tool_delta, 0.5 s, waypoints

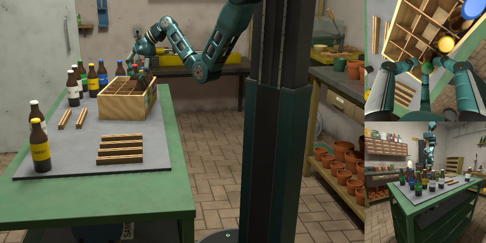R -190 378 1545, -28 96 2, 96 28 -4, 37, tips 0 -26 152, 24 14 152, -23 13 152. Base. Camera 1422, 0 36 93, 100 1 0

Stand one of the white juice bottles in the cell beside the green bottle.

R481468456500499497501t500500500i500500500m499500500 B500500500
